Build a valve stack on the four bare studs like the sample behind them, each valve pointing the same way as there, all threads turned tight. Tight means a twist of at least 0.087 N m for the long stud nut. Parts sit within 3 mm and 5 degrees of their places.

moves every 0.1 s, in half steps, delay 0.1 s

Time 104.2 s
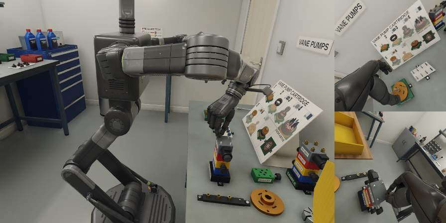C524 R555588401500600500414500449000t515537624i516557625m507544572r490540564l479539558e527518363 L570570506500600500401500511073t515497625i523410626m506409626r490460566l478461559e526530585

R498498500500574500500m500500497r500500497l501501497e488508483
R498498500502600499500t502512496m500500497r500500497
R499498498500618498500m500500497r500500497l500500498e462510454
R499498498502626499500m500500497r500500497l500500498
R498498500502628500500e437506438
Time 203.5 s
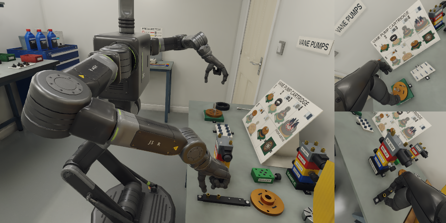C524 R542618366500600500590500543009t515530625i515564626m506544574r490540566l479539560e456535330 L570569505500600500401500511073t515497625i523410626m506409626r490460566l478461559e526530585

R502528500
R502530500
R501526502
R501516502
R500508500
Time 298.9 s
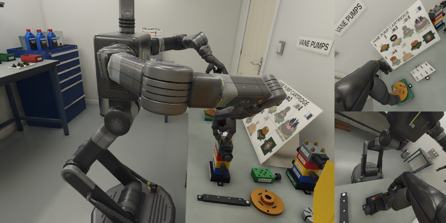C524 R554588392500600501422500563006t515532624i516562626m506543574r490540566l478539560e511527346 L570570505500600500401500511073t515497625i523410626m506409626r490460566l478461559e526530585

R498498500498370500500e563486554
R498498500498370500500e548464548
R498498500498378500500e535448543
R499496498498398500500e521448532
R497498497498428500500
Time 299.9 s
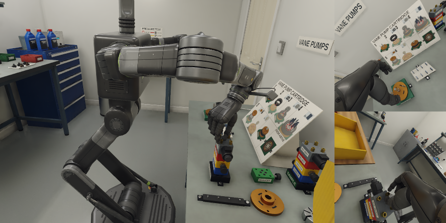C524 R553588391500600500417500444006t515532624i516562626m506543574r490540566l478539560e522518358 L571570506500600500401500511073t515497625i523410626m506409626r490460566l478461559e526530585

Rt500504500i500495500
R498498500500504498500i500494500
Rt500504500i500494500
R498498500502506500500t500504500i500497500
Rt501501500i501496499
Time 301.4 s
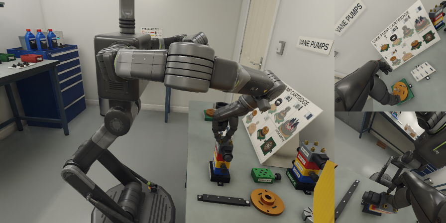C524 R554588392500600500412500548000t514536624i516556626m506544567r490540559l479539554e513522348 L570570506500600500401500511073t515497625i523410626m506409626r490460566l478461559e526530585

R499498498500628498500t503511497m500500497r500501498l500501498e411506440
R499500498502628499500
R499500498502628499500e392508445
R497500497500626498500m500501498r499501499l500501499
R496500499500624500500
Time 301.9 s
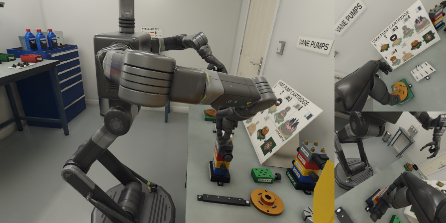C524 R554588391500600500488500599000t515536624i516556626m506544564r490541557l479540552e495523337 L570570506500600500401500511073t515497625i523410626m506409626r490460566l478461559e526530585

R496500499500610500500e408508472
R496500499500598498500r500502499l500501500
R496500499500588498500
R496500501500584498500
R496500501498582500500e470518495 Le498500500
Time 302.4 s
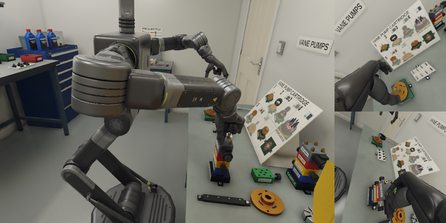C524 R554588391500600501572499569000t515537624i516557626m506545563r490543556l478542551e474526331 L570569506500600500401500511073t515497625i523410626m506409626r490460566l478461559e526530585

R496500501498582500500
R496500501498586500500
R496498501498588500500
R496498501498588500500
R498500501498598500500
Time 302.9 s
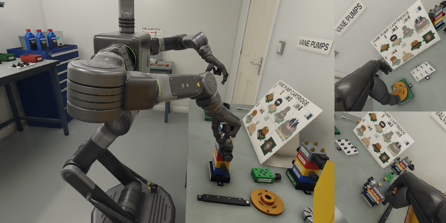C524 R554588391500600501600500506000t515537624i516557626m506545563r490543556l478542551e476527331 L570570505500600500401500511073t515497625i523410626m506409626r490460566l478461559e526530585

R498500501498608500500
R497498503498618500500
R497498503498622501500e638476559 Le500500502
R497498503498626501500
R497498503496628501500e619478578
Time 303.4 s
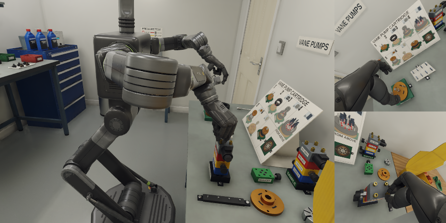C524 R553588391500600502562502421000t515537624i516557626m506545563r490543556l478542551e503523341 L570569505500600500401500511073t515497625i523410626m506409626r490460566l478461559e526530585

R497498503496616501500e595466574
R498498501496596501500e567454563
R498496501498564501500
hold
R498498501500508502500
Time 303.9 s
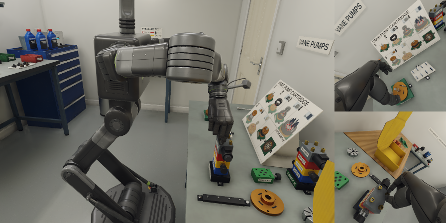C524 R553588391500600500498500400000t515537624i516557626m506545563r490543556l478542551e517517353 L570570506500600500401500511073t515497625i523410626m506409626r490460566l478461559e526530585

R498498500500500500500
hold
Rt501506498i501491497
R500498502500500500500t500502500i500498500
R500498502500498500500t500499500i500501500
R498498501500490500500t500499500i500501500
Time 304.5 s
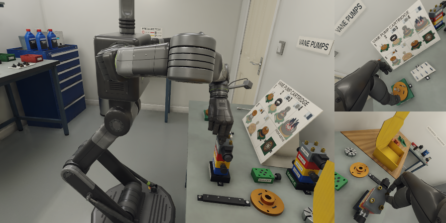C524 R553588391500600500497500400000t515536624i516558627m506545563r490543556l478542551e517517353 L570570505500600500401500511073t515497625i523410626m506409626r490460566l478461559e526530585

R498498500500474500500t500498499i500501499e489488493
R498498500500450500500t501497500i500502500
R498498500500426500500t500495500i499506499m500500502r500499502l500499501
R498498500500400500500t500497500i499505499m500497504r500496504l500500503
R499498498500382500500t500498500i500502499m500499507r500499505l500499504e405506432
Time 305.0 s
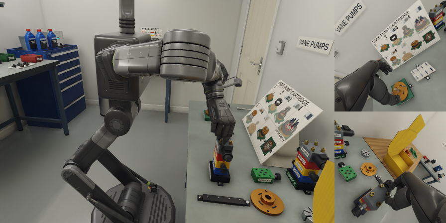C524 R554588392499600501543501410007t515531624i515563625m506544565r490542558l478541552e510516347 L571570506500600500401500511073t515497625i523410626m506409626r490460566l478461559e526530585

R497498497500372498500m500500504r500499503
R496498499500372498500m500500503r500501504l501498505
R498498500500382498500m500500502e373536445
R500498500500390498500m500500502r500501503
R500498500500400498500m500500502r500500502l501500502
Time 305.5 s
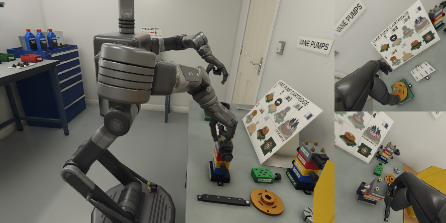C524 R553588391499600500599501487008t515531624i516564625m507543570r490541564l478539558e482522333 L570569505501600500401501511073t515497625i523410626m506409626r490460566l478461559e526530585

R500498498500410498500m500500502
R502498499500416500500m500500502r500499501
R502498500500420500500m500500502r500499501
R502498500500418500500m500500502
R502498500500418498500m500501502e510510500
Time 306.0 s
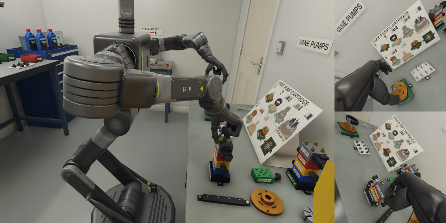C524 R553588391500600500587500549008t515531624i516563625m507543573r490541565l479539560e473526331 L570569505500600500401500511073t515497625i523410626m506409626r490460566l478461559e526530585

R502498500500416500500e524514504 Le498502500
R500500502500412500500e540518503
R499498504500406500500e553516509 Le498492501
R499500504500396500500
R499496504500384500500
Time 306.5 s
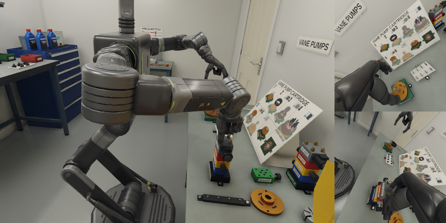C524 R553588391500600500525500597008t515531624i516563625m507544574r490540566l479539560e483529333 L570569505501600500401501511073t515497625i523410626m506409626r490460566l478461559e526529585

R500498502500374500500
R500498502500370500500e606496546
R500498502500370500500
R500498502498370500500e597486558
R498500501498370500500e587484560
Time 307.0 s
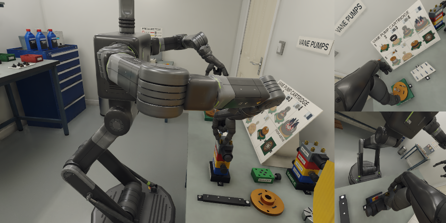C524 R554588392501600501428500569008t515531624i516563625m507544574r490540566l479539560e507529343 L571570505500600500401500511073t515497625i523410626m506409626r490460566l478461559e526529585

R498498500496370499500
R498498500496370499500e561478554
R498498500496370499500e548460548
R498498500498382500500e535446543
R498496500498400500500
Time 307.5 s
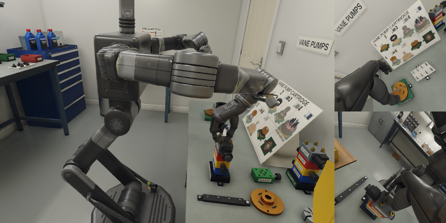C524 R554588392501600501404501472008t515531624i516563625m507544574r490540566l479539560e520522355 L571569506500600500401500511073t515497625i523410626m506409626r490460566l478461559e526529585

R496498499498432501500
R499498498498466500500
R499498498500490500500
hold
hold
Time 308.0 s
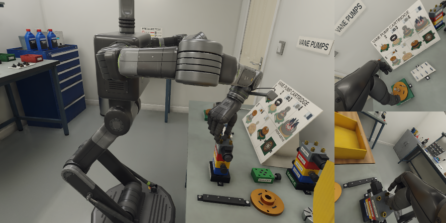C524 R553588392500600500417500444008t515531624i516563625m507544574r490540566l479539560e522520357 L570570506500600500401500511073t515497625i523410626m506409626r490460566l478461559e526529585

R498500500500504500500t500502500i500498500e503494505
R498500500498506500500t500504500i500496500
R498498500498506500500
R498498500500506500500t500503500i500496500
Rt500503500i501496500
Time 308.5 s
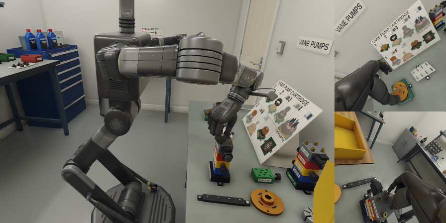C524 R554588392500600500415500447002t515534624i516559625m507544574r490540566l479539560e522519357 L570570506500600500401500511073t515497625i523410626m506409626r490460566l478461559e526529585

Rt500503500i501496500
R498498500500510498500t500504500i500501500
R498500500500522498500t500502499i500497499
R498500500500544500500t501506498i501492497m500500497r500500498l500500498
R498500500500566500500t501509497i502488496r500500497
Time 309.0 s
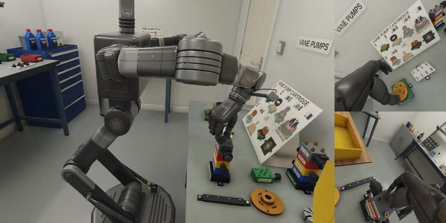C524 R554589392500600500409500460000t515536624i516558625m507544574r490540565l479539559e521520356 L570570506500600500401500511073t515497625i523410626m506409626r490460566l478461559e526529585

R498498500500592500500t501510497m500500497l501500497e480510479
R498498500500610498500m500500497r500500497
R498498500500620498500m500500497r500500497l501500497e454508458 Le500500500
R499500498500622498500t502510497m500500497
R499498498502624500500m500500497r500500497l500500498e431506445 Le500502502
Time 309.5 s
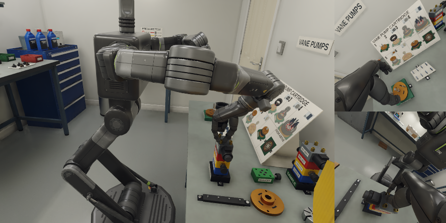C524 R554589392501600499407501536000t515537624i517557625m507544569r490540561l479539555e516522351 L571570505500600500401500511073t515497625i523410626m506409626r490460566l478461559e526529585

R499498498502624499500m500500497l500500498
R499498498500624498500
R498500500500624498500m500500497r500501498l500501498e397508447
R498500500500624498500
R496498499500622498500
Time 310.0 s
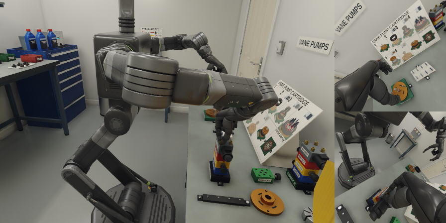C524 R554589391500600499492501600000t515537624i517557625m507544564r490541557l479540552e492524336 L570570505500600500401500511073t515497625i523410626m506409626r490460566l478461559e526529585

R496498499500612498500t503510497m500501498r499501499l500501499e406508472
R496500499500600498500
R498500500500592498500
R498500500500588498500t503509497r500502499l500501499
R496500501499584498500
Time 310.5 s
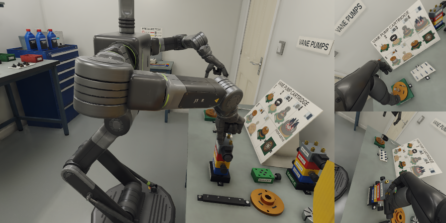C524 R554589391500600500564500577000t515537624i517557625m507545563r490542557l478541552e477526331 L570569505500600500401500511073t515497625i523410626m506409626r490460566l478461559e526530585

R496500501498582500500e482514496 Le500500498
R498500501498582500500
R498500501500584500500
R498498501499588498500
R498498501498596500500
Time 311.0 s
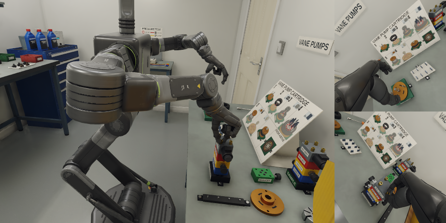C524 R553589391500600501599500511000t516538624i516558625m507545562r490543556l478542551e475528331 L570569505500600500401500511073t515497625i523410626m506409626r490460566l478461559e526530585

R500498502498602500500
R500498502498610500500
R500498502498618500500
R500498502498622500500
R500498502498622500500e620490567
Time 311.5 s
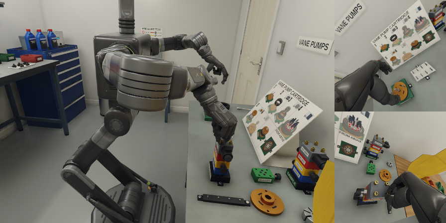C524 R553589391500600501569501428000t516537624i517557625m507545562r490543556l478542551e500525340 L570569505500600500401500511073t515497625i523410626m506409626r490460566l478461559e526530585

R500498502498608501500e595478566 Le500498498
R500498502498586501500e571464558
R498498501498550501500 Le500502500
R498496500498522500500e518480521
hold
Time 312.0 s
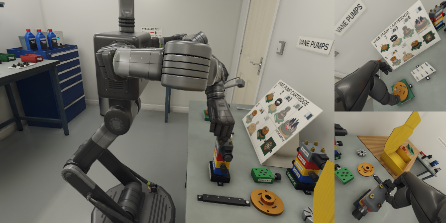C524 R553589391501600500516500401000t516537624i517557625m507545562r490543556l478542551e514520350 L570570506500600500401500511073t515497625i523410626m506409626r490460566l478461559e526530585

hold
hold
hold
hold
hold
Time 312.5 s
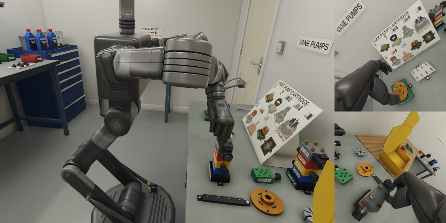C524 R553589391501600500516500401000t516537624i517557625m507545562r490543556l478542551e515519350 L570569506500600500401500511073t515497625i523410626m506409626r490460566l478461559e526530585

hold
hold
R500496500t502509497i501491497
Rt501504499i501496499
R500496500500492500500t500499500i500501500
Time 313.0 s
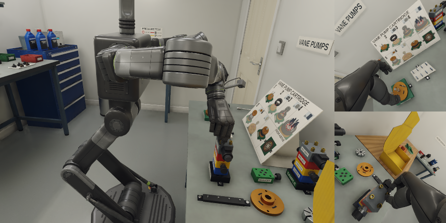C524 R553589391501600500516500401000t516536624i516557625m507545562r490543556l478542551e515519350 L570570506500600500401500511073t515497625i523410626m506409626r490460566l478461559e526530585

R500496500500480500500t500499500
R498496500500458500500t500498500i499501500
R498498500500434500500i500502500
R496498499500408500500t500498500i500503500e430504450
R496500499500390500500
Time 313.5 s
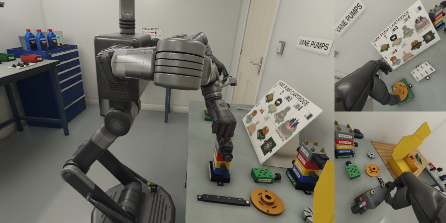C524 R554589391500600500554500416004t515534624i516560625m507545562r490543556l478542551e507519344 L570570506500600500401500511073t515497625i523410626m506409626r490460566l478461559e526530585

R496498499500378500500t500498500m500499504r500498503l500498503
R496500499500376500500t500498500i499501500r500497504l500499503e368528442
R498498500498384500500i499501500m500499508r500498507l501498506
R500498500500392500500m499500505l501500504
R500498500500402500500r500499503l500500503
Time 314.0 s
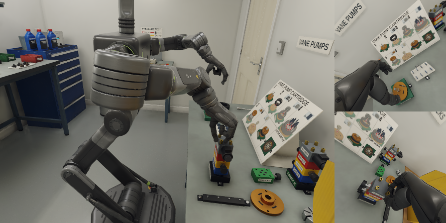C524 R553589391499600499600501496007t515531624i516562625m507544570r490540562l478540556e480525332 L570569505500600500401500511073t515497625i523410626m506409626r490460566l478461559e526530585

R502498500502410500500m500500502r500500502l500500502
R500500500502416500500m500500502r500500502
R502500499502416500500m500500502r500500502
R502498500500418498500m500500502r500500502l500500501
R502498500500418498500m500500502
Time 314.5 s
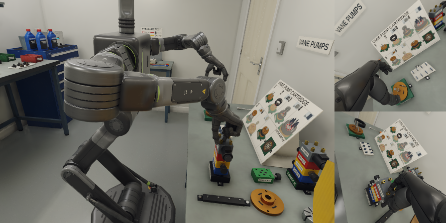C524 R553589391499600499582501557007t515531624i515563625m506544572r490540565l478540558e473527331 L570569505500600500401500511073t515497625i523410626m506409626r490460566l478461559e526530585

R500498502500412500500m500500502l501499501
R500498502500404500500
R500498502500396500500
R499498504502388500500
R499498504500380502500
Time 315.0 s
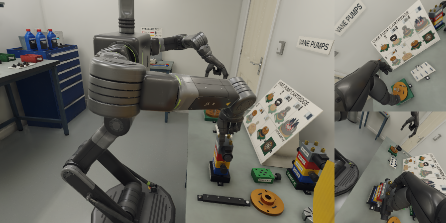C524 R554589391500600499520501598007t515531624i515563625m506544574r490540566l479539559e483526333 L570569505500600500401500511073t515497625i523410626m506409626r490460566l478461559e526530585

R499498504500376500500e605492543
R500498502500376500500
R500498502500374500500e596490556
R498500501498378501500
R498500501498394501500
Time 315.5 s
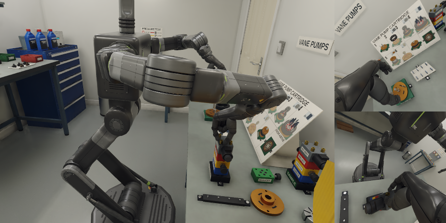C524 R554589391501600501427500568007t516531624i515563625m506544574r490540566l479539559e506525343 L570570505500600500401500511073t515497625i523410626m506409626r490460566l478461559e526530585

R498500500498418500500e547490538
R498500500498452500500
hold
hold
hold
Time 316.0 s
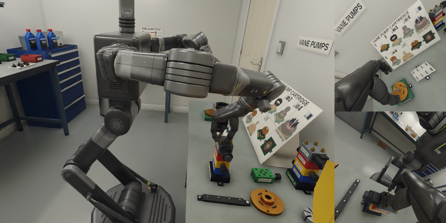C524 R554589391500600500404500527007t516531624i515563625m506544574r490540566l479539559e516524351 L570570506500600500401500511073t515497625i523410626m506409626r490460566l478461559e526529585

hold
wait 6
R498498500500498500500t499503500i500497500
R498498500500496500500t499504500i500495500
R498498500500494500500t500504500
R498498500500494500500t500504500i501495500
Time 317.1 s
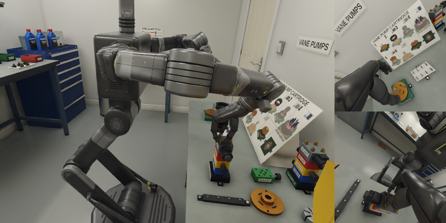C524 R554589391500600500403500525002t515535624i516559626m506544574r490540566l479539559e516524351 L570570505500600500401500511073t515497625i523410626m506409626r490460566l478461559e526529585

Rt500504500i500498500
Rt500501500
Rt501510496i502488495m500500499r500500499l500500499
Rt502521491i504477490m500500497r500500497l500500497
Rt504529486i506470484
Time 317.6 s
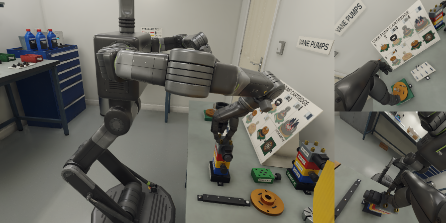C524 R554589391500600500403500524000t515537624i516557625m506544574r490540566l479539559e516524351 L570570506500600500401500511073t515497625i523410626m506409626r490460566l478461559e526529585

Ri505471485m500500497r500500497l501500497
Rm500500497r500500497l501501498
Rm500500497r500500497l501501498
Rt507528487m500500497r500500497l500500498
hold
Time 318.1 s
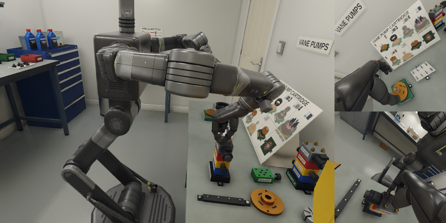C524 R554589391500600500403500524000t513538623i517556625m506544568r490540561l479540554e516524351 L570570505500600500401500511073t515497625i523410626m506409626r490460566l478461559e526529585

Rm500500497r500501497l500500498
R499498504
Rt508528487m500500497r500501498l500501498
hold
Rm500501498r499501499l500501499
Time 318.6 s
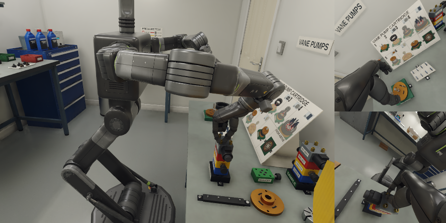C524 R554589391500600500403500524000t515537624i517556625m506544565r490541557l479540552e516524351 L570570505500600500401500511073t515497625i523410626m506409626r490460566l478461559e526529585

hold
hold
R498496501500508500500m500500499r500501499l500501499
R498496500500516500500
R498498500500522498500
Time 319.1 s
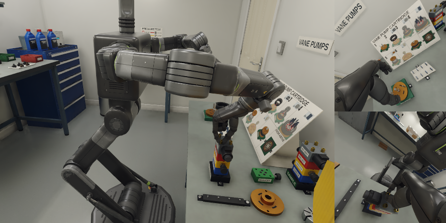C524 R554589392500600500404500528000t516537624i516556625m507545563r490542556l478542551e516524351 L570570505500600500401500511073t515497625i523410626m506409626r490460566l478461559e526529585

R500498500500524498500
R500498502500524498500
R500498500500524500500
R500498500500524500500
R500496500500524500500
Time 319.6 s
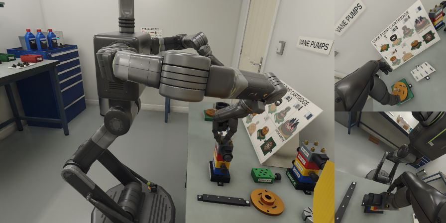C524 R554589391500600500411500546000t516537624i516556625m507545563r490542556l478542551e513525348 L570569505500600500401500511073t515497625i523410626m506409626r490460566l478461559e526529585

R498498501500524500500
R498498500500524500500
R498498500500524500500
R498498500500524498500e484496488
R498498500500524498500
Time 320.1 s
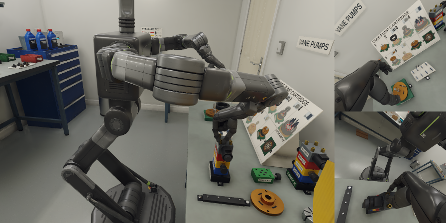C524 R554589391500600500423500563000t516537624i516556625m507545563r490542556l478542551e510525345 L570570505500600500401500511073t515497625i523410626m506409626r490460566l478461559e526529585

R500496500500524500500
R500498500500524500500
R500498502500524500500
R498498501500524498500
R498498500500524498500
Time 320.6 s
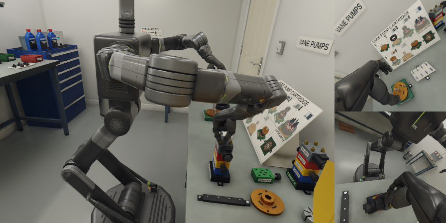C524 R554589392500600500435500576000t516537624i516556625m507545563r490542556l478542551e507525343 L570569505500600500401500511073t515497625i523410626m506409626r490460566l478461559e526530585

R498498500500524500500
R498498500500524500500
R500498500502524500500
R498498500500522500500e482494490
R498498500500524500500
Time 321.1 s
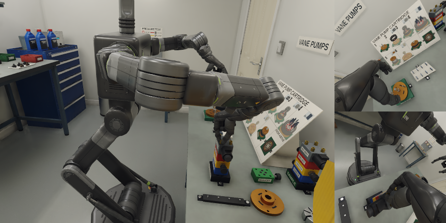C524 R554589391500600500453500588000t516537624i516556625m507545563r490542556l478542551e501526340 L570569505500600500401500511073t515497625i523410626m506409626r490460566l478461559e526530585

R498496501500524500500
R500498502500524500500
R498498500500522498500
R498498501500524498500
R498498500500524500500
